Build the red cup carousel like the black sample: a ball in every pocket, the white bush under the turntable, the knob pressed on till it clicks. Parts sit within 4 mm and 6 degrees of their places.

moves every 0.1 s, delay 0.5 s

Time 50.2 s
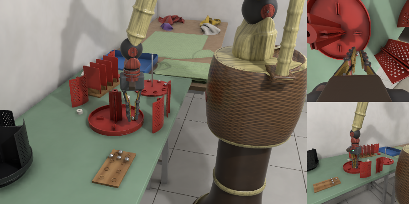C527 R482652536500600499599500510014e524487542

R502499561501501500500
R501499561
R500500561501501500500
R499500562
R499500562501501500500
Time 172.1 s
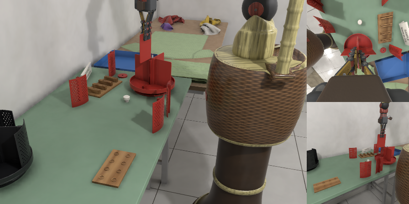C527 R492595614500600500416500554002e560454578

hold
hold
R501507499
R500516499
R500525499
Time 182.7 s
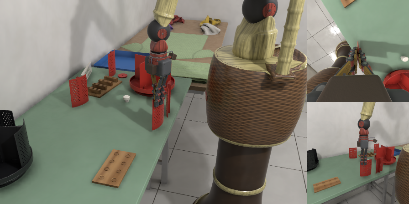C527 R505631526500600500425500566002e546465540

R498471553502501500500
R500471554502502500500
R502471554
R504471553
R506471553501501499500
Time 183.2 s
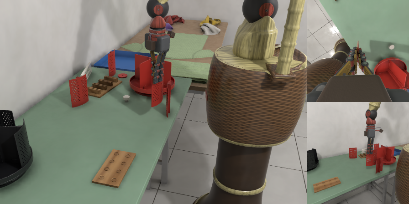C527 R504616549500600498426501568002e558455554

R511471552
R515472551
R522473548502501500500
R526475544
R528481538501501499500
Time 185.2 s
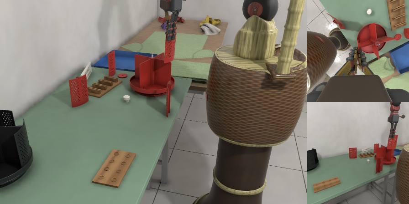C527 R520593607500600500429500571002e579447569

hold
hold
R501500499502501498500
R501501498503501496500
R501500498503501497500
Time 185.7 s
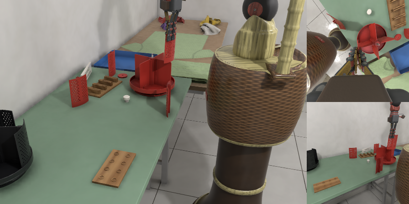C527 R519593607500600500429500571002e579447569

hold
R502498499
hold
hold
hold
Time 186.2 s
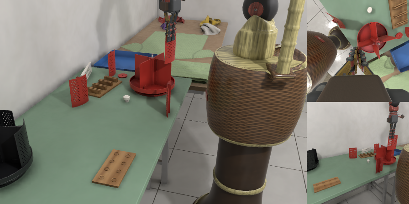C527 R519594607504600503430500572002e578447569

R501503500
R501506500
R501505500
hold
R502502500
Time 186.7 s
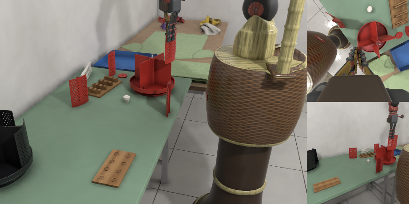C527 R519594606503600503430500572002e578447569

hold
hold
hold
R502498500
R502494500
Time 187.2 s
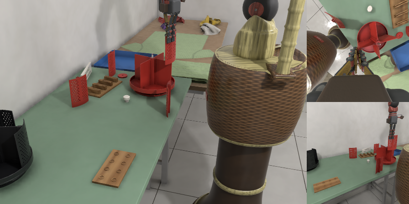C527 R519595606503600503430500572002e577448570

R501494500
hold
hold
hold
R501499499
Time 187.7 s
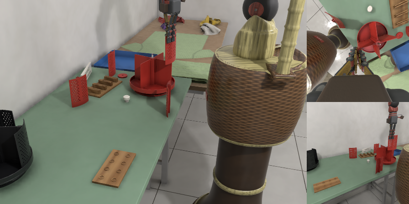C527 R519595606503600503430500572002e578447569

R501500499
hold
R501499500
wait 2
R501506500
R501515500
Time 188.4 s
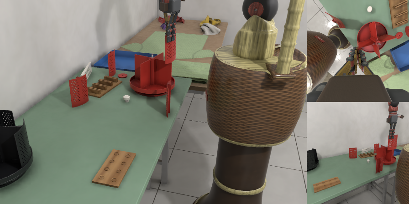C527 R519594606503600503430500572002e578447569

R502524500499499501500
R502529501
R503536502498498502500
R504542502498498502500
R504541502
R502535501
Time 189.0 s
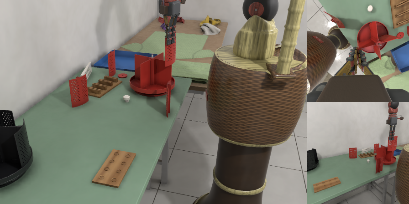C527 R519600606503600503430500572002e574449572

R501525500500500501500
R501517499
R502507499
R502501498
R501498499
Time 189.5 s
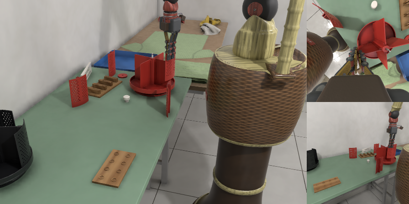C527 R520619608501600500429501570002e561458581

hold
hold
hold
R501499500
R501499500
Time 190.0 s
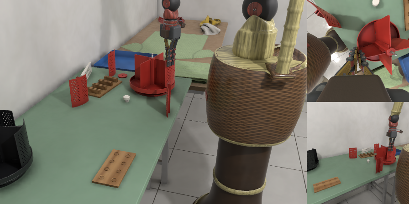C527 R520624607501600500429501570002e558461583

R501499500
hold
hold
R501506499
R501512499
R501513499
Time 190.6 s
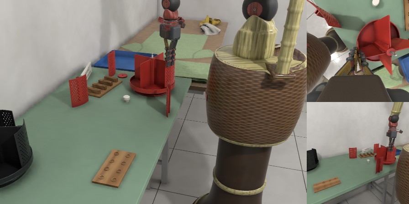C527 R520625608501600500429501570002e558461584

R500507500
hold
hold
hold
hold
hold
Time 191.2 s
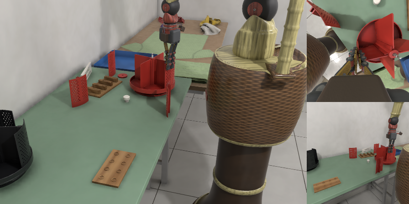C527 R520629608501600500428501570002e555464586

R501499499500500500510
hold
hold
hold
hold
hold
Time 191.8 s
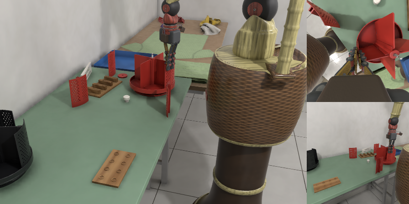C527 R520630608501600500429501570002e555464586

hold
hold
R501497500
R501493500
R501486499500500500506
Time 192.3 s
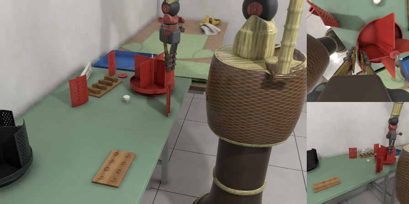C527 R520630608501600500429501570016e555465586

R499476498
R495468497
R479471493500501500500
R462480488
R448491484500502500500
R444497483500502500500
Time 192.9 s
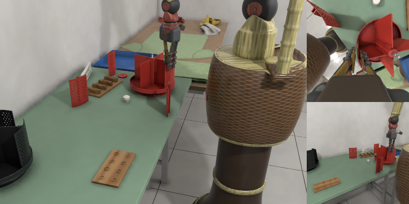C527 R519623608501600500429501570016e558462584

R444500483500502501500
R445501483500502501500
R447502483499502501500
R446503483499502501500
R445504483499502501500
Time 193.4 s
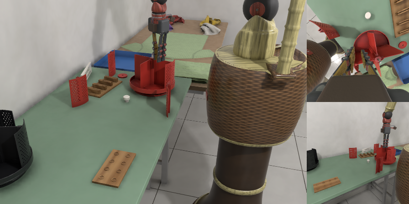C527 R501617602501600500430501572022e553460578

R445504483500502501500
R445504483500502501500
R446504483500502502500
R445503483500502502500
R445503484500502502500
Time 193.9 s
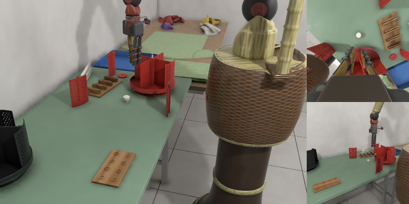C527 R473618594501600500433501574022e537469575

R445504484499502501500
R446505484499502501500
R447505484500502501500
R450506485500502502500
R458506487500502502500
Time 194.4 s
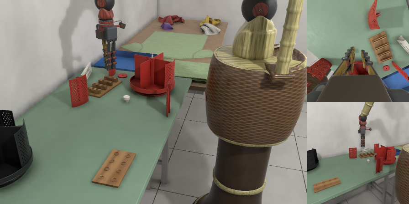C527 R445621585501600501435500576022e521480571

R467506490
R479505494500501501500
R488505497
R496503499
hold
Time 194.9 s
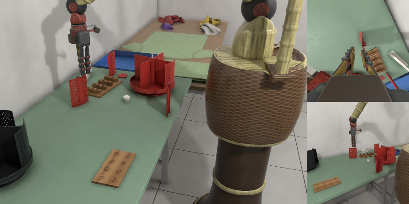C527 R419624577501600500438501579022e507497567

Re495503500
hold
hold
hold
R501498500
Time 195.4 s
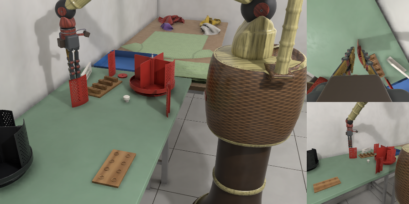C527 R412627575501600500439500579022e503503566

hold
R502497501
R502497501
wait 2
R501503500
R501509500
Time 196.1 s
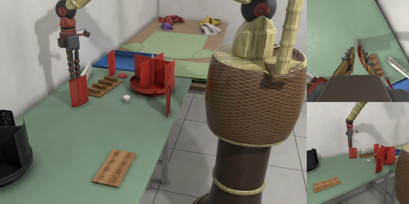C527 R412627575500600500439500579022e503503566

R502517501
R501521501500500500478
R501519501
R501514500
R502505500
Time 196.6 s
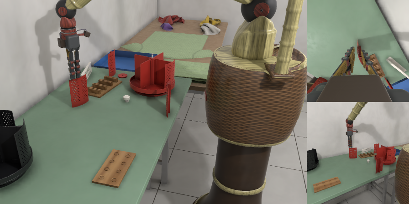C527 R412628575500600500439500579022e502504566

R503501500
hold
hold
hold
hold
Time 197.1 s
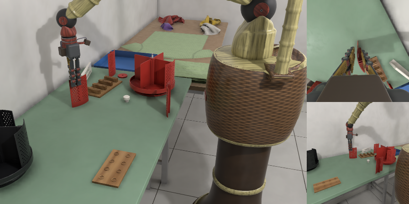C527 R412637575501600500439500579017e500509567

hold
hold
hold
R501500501
hold
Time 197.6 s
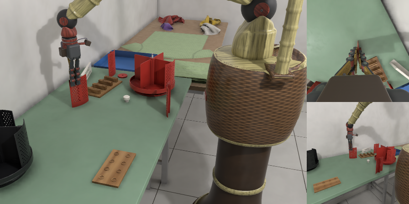C527 R412637575501600500439500579002e500509567

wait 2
R503495501500502500500
R506489502500504500500
R513481506500509501500
R522475510500513501500
R530472514500517500500
R533472515500519499500
R534474516499520499500
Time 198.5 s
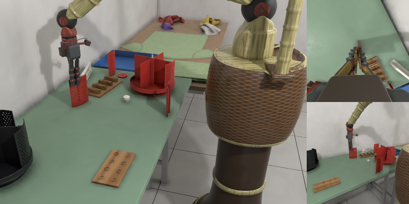C527 R413636575501600500440500580002e501508567

R534475515499521499500
R534476516500521499500
R534476516500520499500
R534475516500520499500
R535475516500520499500
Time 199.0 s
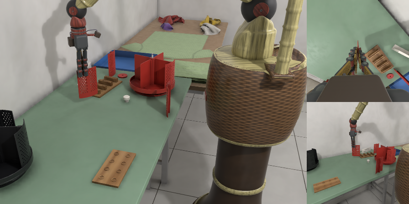C527 R425625581499600500463500593002e511491570

R535476515500520499500
R535476515500520499500
R534476516500520499500
R534476516500520499500
R534476516500520499500
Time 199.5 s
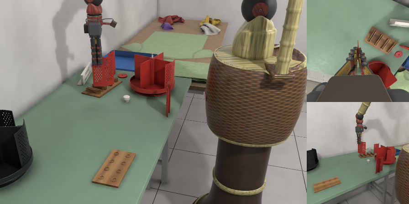C527 R441613589499600500497500600002e524477573

R535476516500520499500
R535477516500520499500
R535478515500520499500
R532480514500519499500
R529483513500516499500
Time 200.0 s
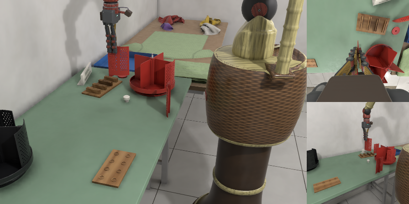C527 R460601597499600500535500594002e538465575

R523490510500513499500
R518497508501509499500
R510503504501505499500
R504505501
R501504499
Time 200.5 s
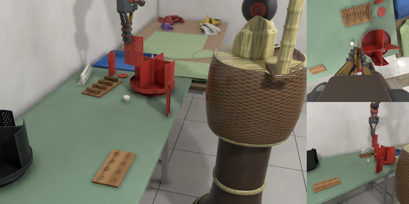C527 R475592604500600499561501579002e552456575

hold
hold
hold
hold
hold
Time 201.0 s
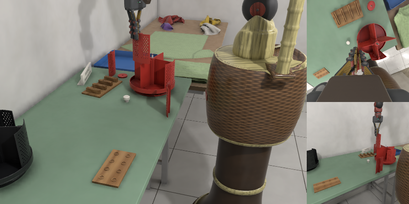C527 R480593607501600500570499572002e554456576

R501498499
hold
R501498499
hold
hold
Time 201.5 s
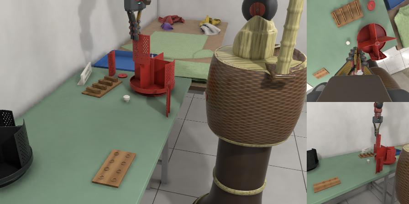C527 R480593607501600500570499572002e554456576

R501499499
R501499498
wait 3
R502507500
R502516500
R502525500
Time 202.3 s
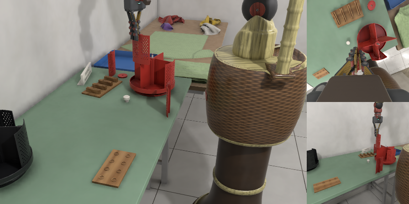C527 R480593606501600500570499572002e554456576

R500529500
R501537499
R502543499500500501500
R502541500
R502535500
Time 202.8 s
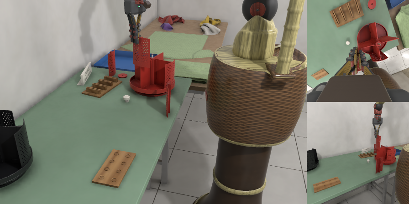C527 R480599607501600500570499572002e551458577

R501524500
R502517499
R501508499
hold
hold
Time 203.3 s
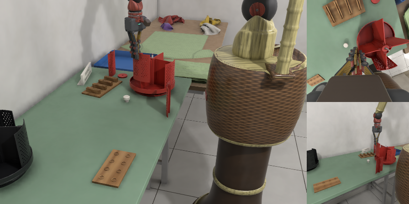C527 R480620607501600500570500572002e541468582

hold
R501506500
R501514500
R501515500
R500507500
R501501499
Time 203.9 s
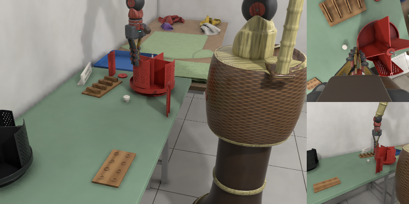C527 R480624607500600500570500572002e538470583

hold
hold
hold
hold
hold
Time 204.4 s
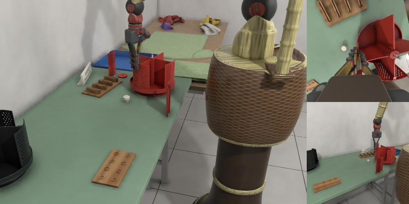C527 R480629607500600500570500572002e536474584

R501499500500500500510
Re494499502
hold
R501499499
hold
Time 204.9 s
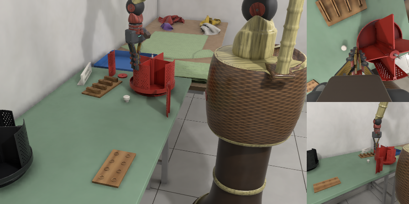C527 R480629607500600500570500572002e536474584

hold
R502497499
R501492499
R501486499500500500506
R501476499500501500500
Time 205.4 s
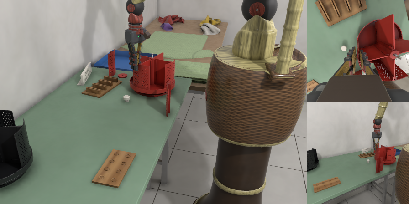C527 R480629607500600500570500572016e535473584

R504470496500503500500
R513472483500508500500
R524482468500513500500
R531493457500516500500
R532499453500517500500
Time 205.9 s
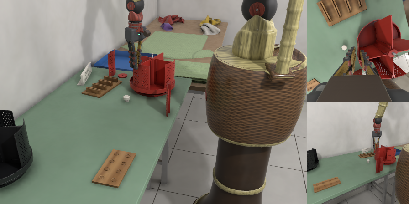C527 R480623607500600500570500571017e538471583

R533504452500518500500
R533506453499518500500
R534508454499517499500
R534508455499517499500
R533508457499517500500
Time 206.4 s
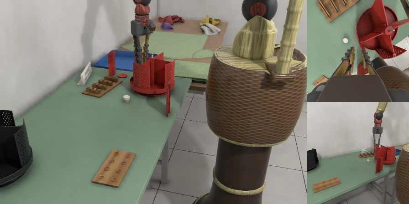C527 R493618589500600500585500552022e547462573

R530509460499516500500
R525509466499513500500
R519508474499511500500
R513507484499508500500
R507506492
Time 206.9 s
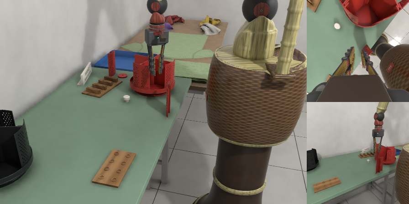C527 R508622569500600501596500527022e553459562

R504503497499502500500
hold
hold
R501499501
R501499501
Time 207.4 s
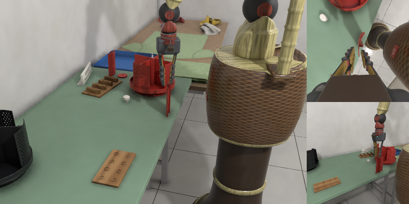C527 R516626557500600501599500511022e553459556

hold
hold
R501499502
hold
R501499502
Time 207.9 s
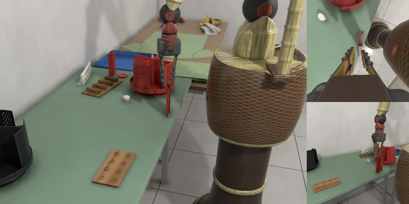C527 R516627557500600500600500510022e553460556

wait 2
R501503501
R502509501
R502517501
R501521501499500500478
R501520501
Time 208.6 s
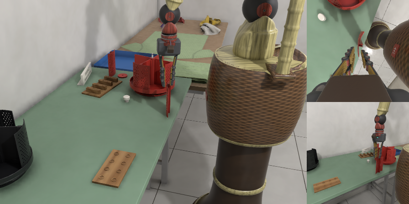C527 R516627557500600500600500510022e553460556

R501514502
R501506501
hold
hold
hold
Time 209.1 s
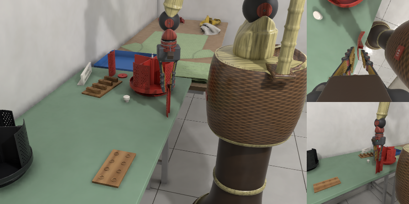C527 R517636557501600499600499510022e545466557

hold
hold
hold
hold
hold
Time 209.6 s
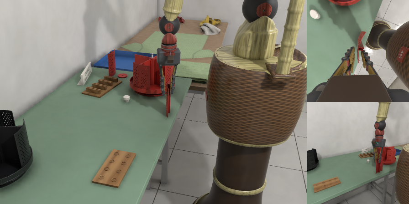C527 R517637557500600499600500510020e544467557

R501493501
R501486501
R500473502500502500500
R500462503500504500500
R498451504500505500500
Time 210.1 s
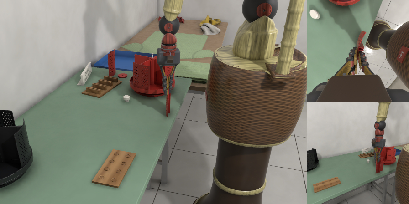C527 R516637557501600499600499510002e544467557

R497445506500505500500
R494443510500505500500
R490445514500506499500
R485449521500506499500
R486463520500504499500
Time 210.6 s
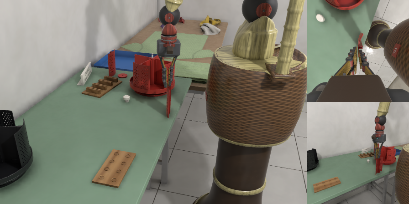C527 R516623558500600499600500505004e556458557

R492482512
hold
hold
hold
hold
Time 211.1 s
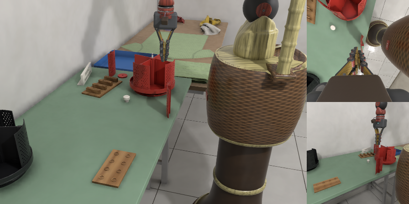C527 R511598565500600499600500496000e575447558

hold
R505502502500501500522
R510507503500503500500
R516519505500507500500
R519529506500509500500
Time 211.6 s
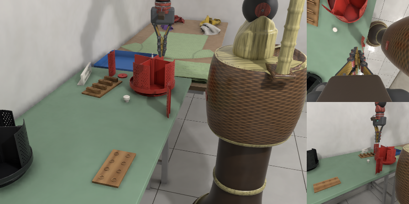C527 R510598565500600500600500496000e575447558

R518542505500511500500
R512547504500512500500
R507545502500512500500
R503536501500510501500
R503524501501506501500
